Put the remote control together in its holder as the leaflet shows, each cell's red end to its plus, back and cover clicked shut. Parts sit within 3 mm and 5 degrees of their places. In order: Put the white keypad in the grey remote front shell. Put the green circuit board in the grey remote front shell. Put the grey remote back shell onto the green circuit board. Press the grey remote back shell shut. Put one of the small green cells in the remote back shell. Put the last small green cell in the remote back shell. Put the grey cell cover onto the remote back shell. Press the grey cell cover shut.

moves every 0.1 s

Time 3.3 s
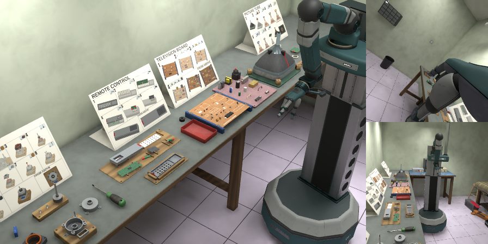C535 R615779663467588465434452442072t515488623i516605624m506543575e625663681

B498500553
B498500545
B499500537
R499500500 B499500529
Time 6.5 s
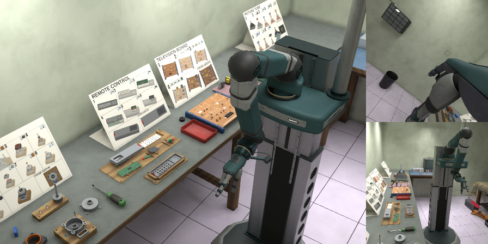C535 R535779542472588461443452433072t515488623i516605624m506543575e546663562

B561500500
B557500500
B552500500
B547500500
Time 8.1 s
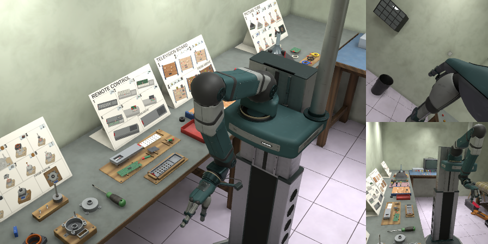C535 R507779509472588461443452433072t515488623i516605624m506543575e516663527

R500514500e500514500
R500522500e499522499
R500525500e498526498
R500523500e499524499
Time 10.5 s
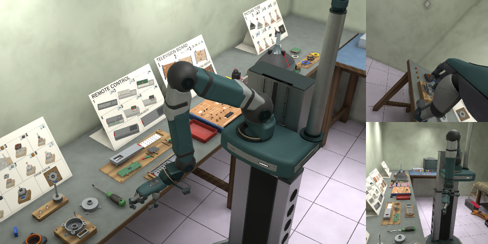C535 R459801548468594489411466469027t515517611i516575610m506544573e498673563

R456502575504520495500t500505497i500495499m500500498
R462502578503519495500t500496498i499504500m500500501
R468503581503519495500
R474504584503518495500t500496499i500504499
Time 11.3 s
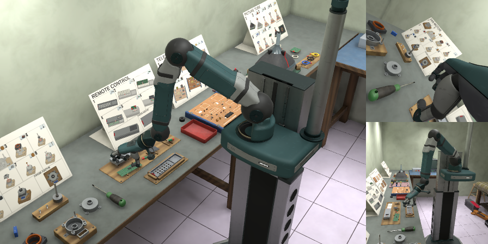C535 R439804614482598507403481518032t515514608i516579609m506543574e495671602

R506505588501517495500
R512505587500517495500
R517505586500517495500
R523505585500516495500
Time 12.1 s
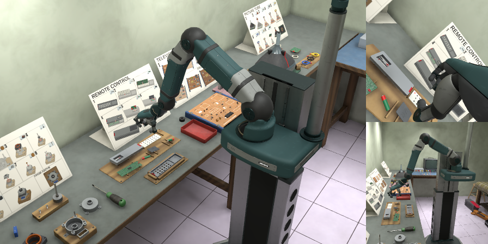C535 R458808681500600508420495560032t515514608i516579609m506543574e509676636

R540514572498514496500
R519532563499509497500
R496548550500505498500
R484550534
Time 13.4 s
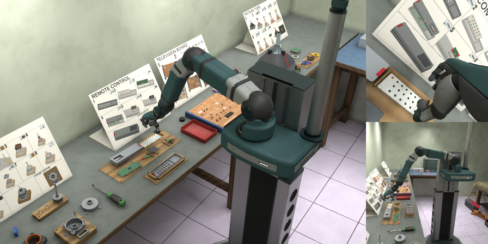C535 R459832707504600506428499569032t515514608i516579609m506543574e510704652

R499525483
R500524492
R500519497
R500514499
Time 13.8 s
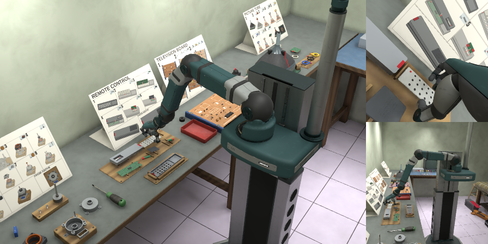C535 R459842702504600506427499568032t515514608i516579609m506543574e508711652

R500508500
hold
hold
Rt501504498i501495498
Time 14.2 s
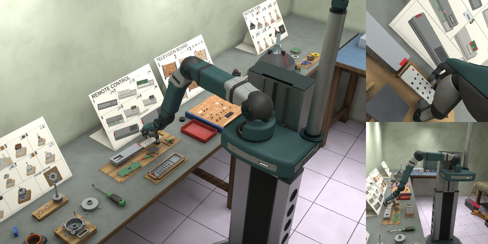C535 R459844702504600506427498568032t515514608i516579609m506543574e508713652

Rt501505498
hold
Rt500505500i500495500
Rt500504500i500495500
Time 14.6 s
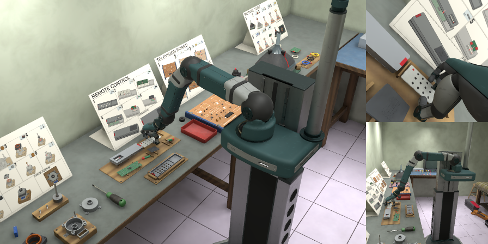C535 R459844702504600506427499568023t516520607i517573608m506543574e508713652

Ri500495500
Rt500500499i500499499
Rt500502499i500498499m500500497
R500500500
R500496500t501504499i501496499m500500497
R500493500m500500497
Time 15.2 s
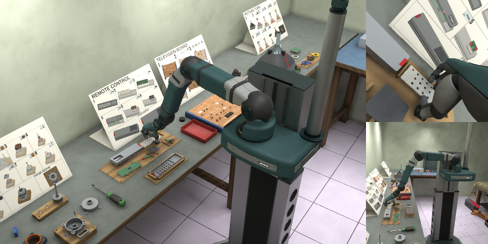C535 R459843702504600506427499568021t516521606i517572607m506544571e508713652

R500489500m500500497
R500487500m500500497
R500491500
Rt499503499m500500497
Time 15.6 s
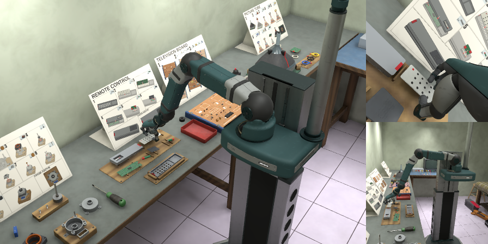C535 R459839702504600506427498568021t517521606i517572607m506544568e508709652

hold
hold
R503485496m500501498
R508473490
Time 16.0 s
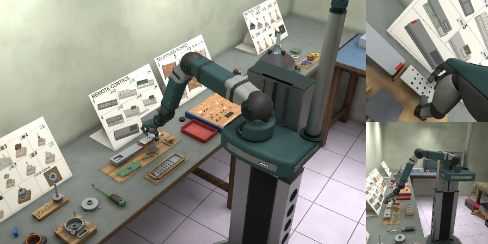C535 R460837702504600506427499568021t516522606i517572607m506544565e509706652

R516477479
R524490469500499499500
R528498464
R530501462499499499500
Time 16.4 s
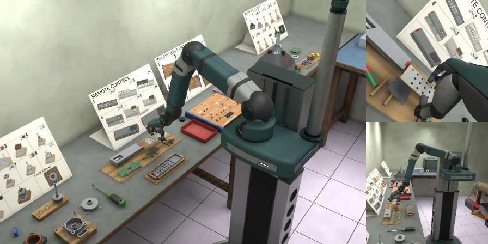C535 R468831690504600506426499567022t516522606i517572607m506545564e510695649

R530502462499499499500
R529501463
R529501463499498499500
R529501463
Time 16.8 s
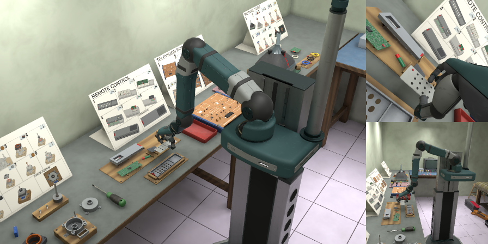C535 R481831675505600506425500566022t516522606i517572607m506545564e510691648

R526501467500498499500
R521501473
R512501484
R505501494499500499500
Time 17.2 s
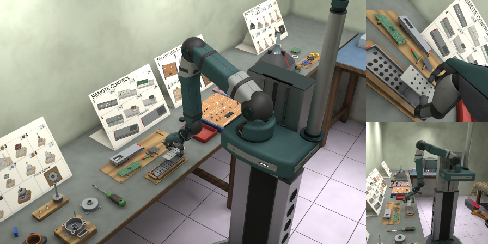C535 R490831663505600506424500564022t516522606i517572607m506545564e509690647

hold
hold
R499500500
hold
hold
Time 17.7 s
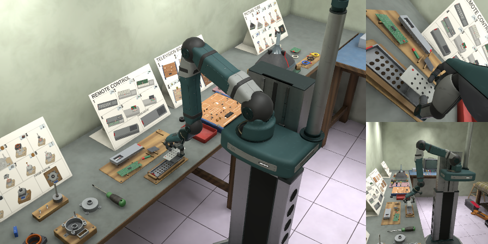C535 R490832663506600505424501564022t516522606i517572607m506545564e509690647

R499500500
hold
hold
hold
R500500499 B505500499
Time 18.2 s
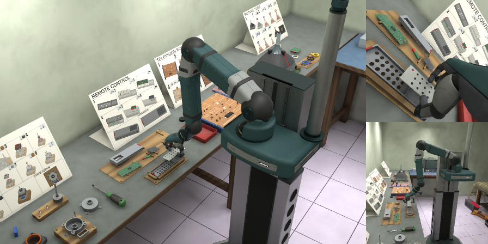C535 R490832663506600505424501564022t516522606i517572607m506545564e509690647

B517500499
B533500500
B544500501
B545500500
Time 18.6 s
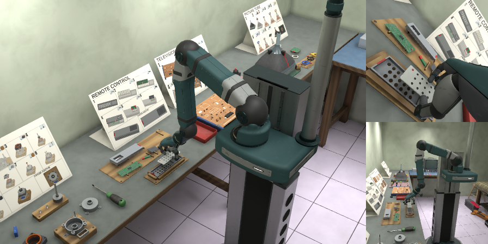C535 R482832654506600505423501564022t516522606i517572607m506545564e501690638

B536500500
Rt501503499 B520500500
hold
hold
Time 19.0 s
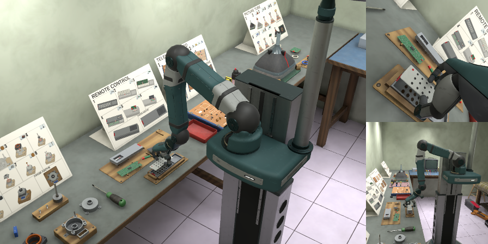C535 R475832646506600505424501564022t517522606i517572607m506545564e495690630

hold
hold
hold
hold
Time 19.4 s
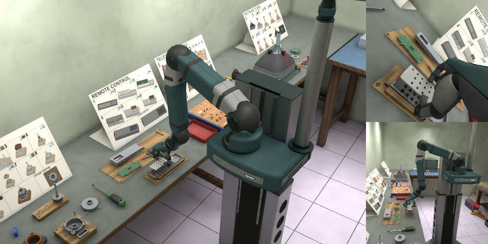C535 R476832647506600505423501564022t517522606i517572607m506545564e495690630

R502510502501500500500
R504520503
R503521503501500500500
R501515502
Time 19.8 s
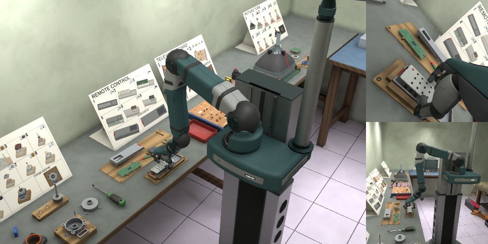C535 R477838648506600506423501564022t517522606i517572607m506545564e494697632

R501508500
hold
hold
hold
hold
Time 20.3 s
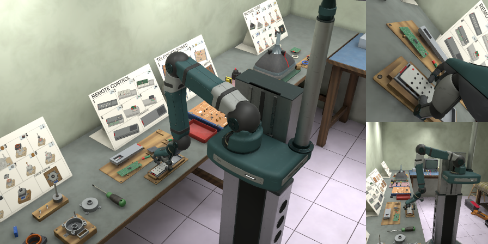C535 R477840648505600507424500564022t517521606i517572607m506545564e494699633

R500501499
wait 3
Rt500501500i500498500
Rt500500499i500499500
Rt500498500i500502500
Rt498496500i499505500
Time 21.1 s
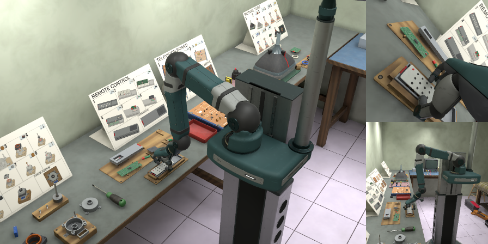C535 R477840648505600507423500564023t517520606i517572606m506545564e494699633

Rt498495501
hold
Rt501497501
Ri500501500
Rt501497500
hold
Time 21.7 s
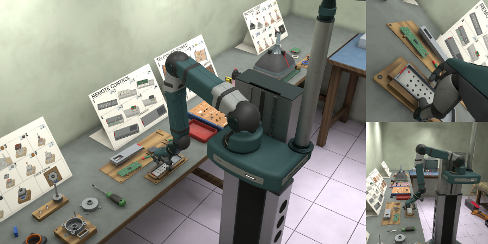C535 R476840648506600506423500564028t516517607i516577607m506545564e494699633

R501496499t501497500
R501487499t501497500
R495480504501499500500m500499502
R486478512t500501500i500500501m500499505
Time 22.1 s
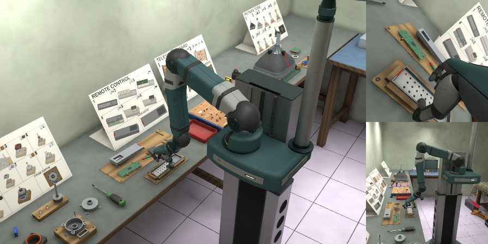C535 R476835648506600507423500564031t517515607i516577607m506544565e495694632

R478484518500499500500t499501500i500501501m500499507
R474492521m500500506
R479498517m500500505
R489499508
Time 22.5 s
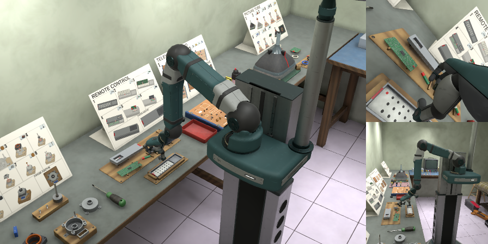C535 R467831656506600507422500563030t516516607i516578608m506543572e495690630

R497499502
hold
hold
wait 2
R501501500
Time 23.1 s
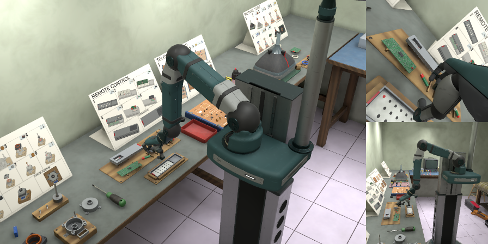C535 R466831656506600507422500563030t516516607i516578608m506543574e495690630

hold
R501500500
hold
hold
R500501515500502500500
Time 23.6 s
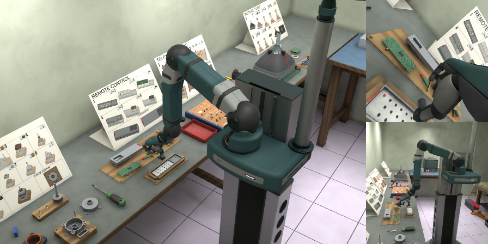C535 R466831656506600507423500563030t516516607i516578608m506543574e495690630

R500501530500505500500t500502500i500497499
R500501540500506500500t500499500i500499500
R500501541500506500500t500502500i500497500
R501502538500506501500t500500499i500501500
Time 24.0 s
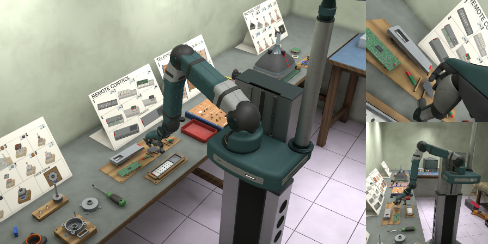C535 R466831671506600506428500569029t516516607i516576607m506543574e499693635

R501501532500505501500i500501500
R501500519
R501500507
hold
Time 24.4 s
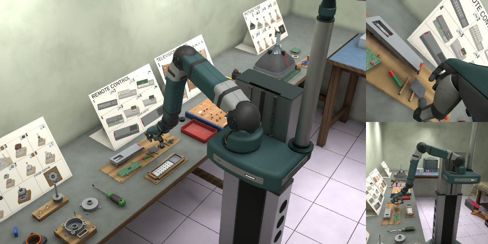C535 R466832679506600506431500572028t516517607i516577607m506543574e501695637

hold
R501500500500500500500 B504500500
B515500500
B530500500
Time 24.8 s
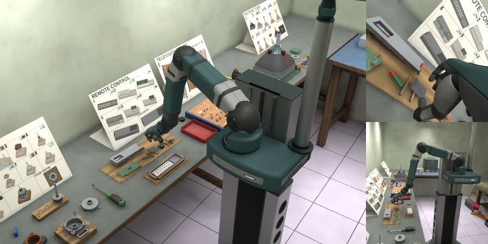C535 R465832678506600506431500572028t516517607i516577607m506543574e500695636

B545500499
B554500499
B558500499
B556500500
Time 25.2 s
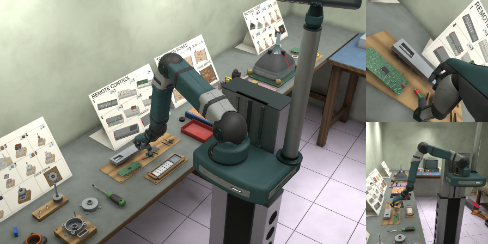C535 R451832662506600506431500572028t516517607i516577607m506543574e486695620

B550500500
B539500500
B524500499
hold
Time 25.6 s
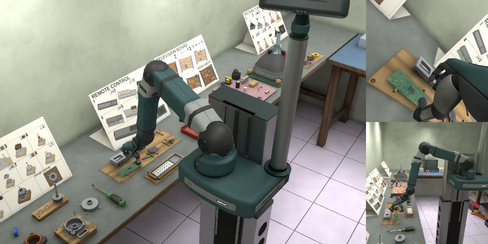C535 R440832649506600506431500572028t516517607i516577607m506543574e476695607

hold
hold
hold
hold
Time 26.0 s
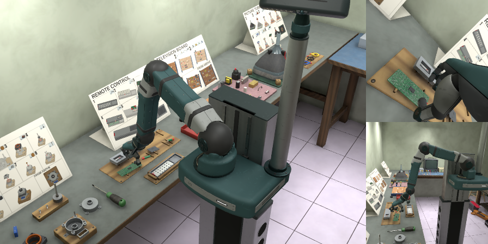C535 R441832649506600506431500573028t516517607i516577607m506543574e476695607

hold
hold
hold
Rt499497503i499504504
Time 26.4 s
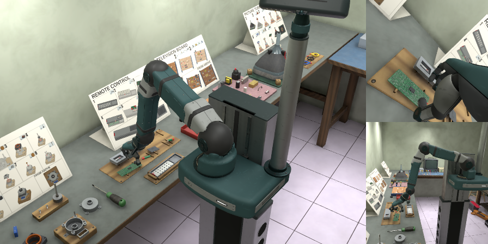C535 R441832649506600506431500573028t516517607i516577607m506543574e476695607

Rt499495506i499505506
hold
Rt500497503
hold
hold
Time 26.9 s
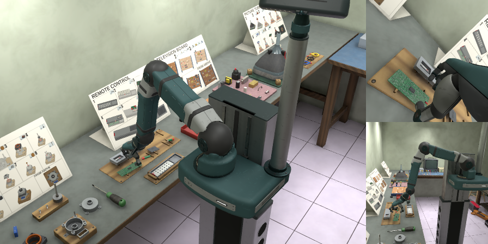C535 R441832649506600506431500573036t515511612i515582613m506543574e476695607

R502508490496499497500
R503517482493498495500
R503520484494499496500
R503517491497499498500
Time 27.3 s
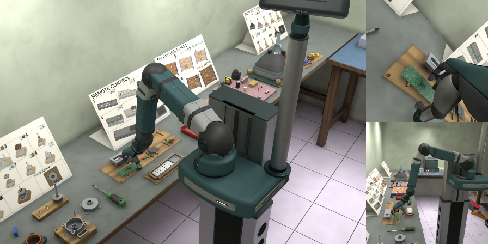C535 R442837644511599500430508571036t515511613i515582613m506543574e474698607

R504511494499500499500
R505504495
R506502495
R505502496i500500501
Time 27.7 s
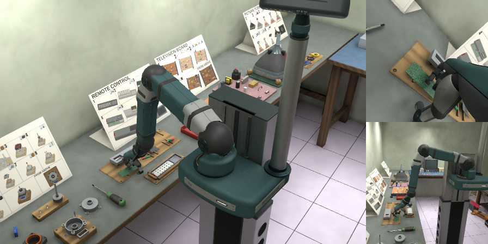C535 R443840642511599499430508571037t515511613i515582613m506543574e474699607

R504502497
hold
hold
hold
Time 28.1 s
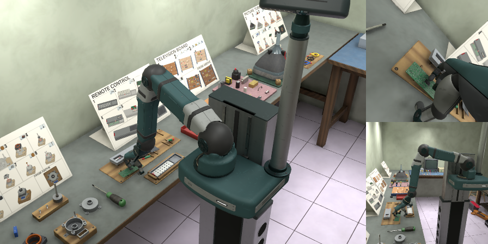C535 R444840641511599499430508571036t515511613i515582613m506543574e474699607

hold
R498492502501500501500
R495482505503500502500
R492479509504500503500
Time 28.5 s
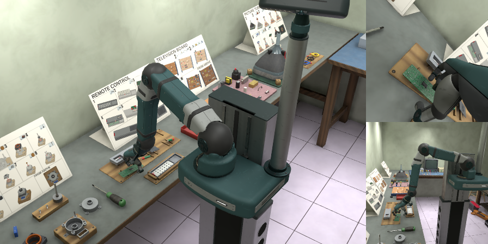C535 R443837642510599501430507571037t515511613i515582614m506543574e474696607

R492484509505500504500
R494491506
hold
R499499500
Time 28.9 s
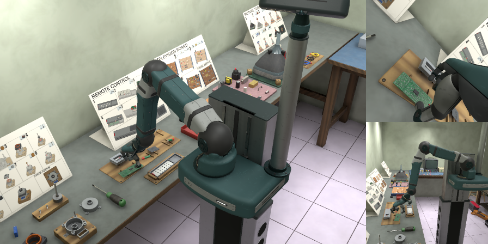C535 R441832645506600506430500571037t515511613i515582614m506543574e475694606

hold
hold
hold
R501511503501501501500t500502499i500498500
R501521505t500508499i501492499m500500499
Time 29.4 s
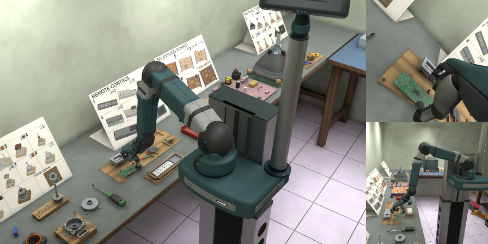C535 R441835646505600506431499572035t515512612i515581614m506543574e474695606

R501524505t500503500i500497500m500500501
R501519503500501500500t500508499i501492498m500500498
R501515501t501512497i502488496m500500497
R501511500t501514497i502487496
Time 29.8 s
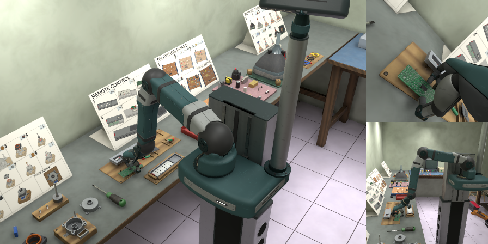C535 R441842647505600506431499573021t515521610i517571611m506543571e474704608

R501506500t500493499i499508498m500500502
R501505500t500492498i499510498
R500505500500500500500t501491497i499510498
Rt500496498i499504499
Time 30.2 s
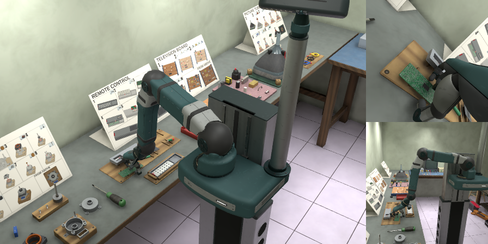C535 R441844647505600506431499573033t516514608i515581608m506543574e474705609

Rt501503498i501495499
Rt500506498i501493499
hold
Rt501505500i501495500
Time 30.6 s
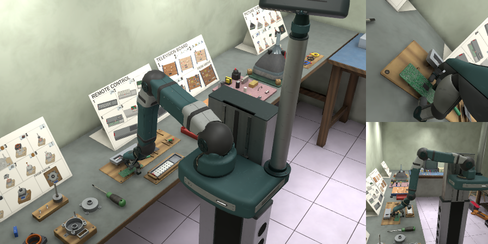C535 R441843647505600506431499573025t516519606i516575607m506543574e474705609

Ri501495500
Rt500503500i500498500
Rt499500500
Rt499502499i500497499m500500497
R500499500
R500496500t501504499i501495499m500500497
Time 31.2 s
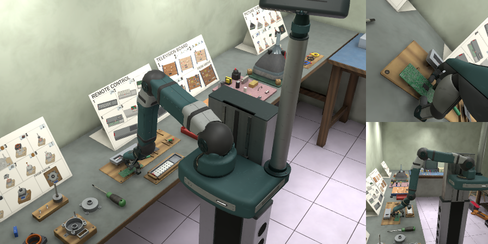C535 R441843647505600506431499573022t516521606i517572608m506544572e474705608

R500492500m500500497
R500489500m500500497
R500487501m500500497
R501492500m500500497
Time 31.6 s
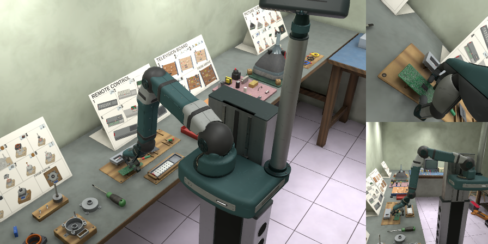C535 R441839647505600506431499573021t517521606i517571608m506544568e474701608

R500497500t500503499m500500497
hold
hold
Rm500501499
R500496500
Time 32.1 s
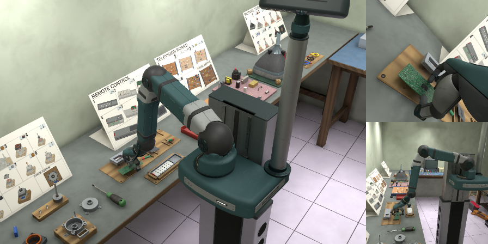C535 R441838647505600506431499573021t517522606i517571608m506544565e474701608

R500480500499501500500
R501464499497504501500
R504464497489514503500
R506475495481524505500
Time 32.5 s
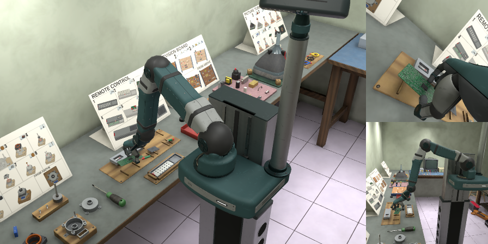C535 R442826645502600495442505581021t517522606i517571608m506545565e477690606

R507487495477530505500
R507493494478532505500
R508497493479533504500
R509499492480534502500
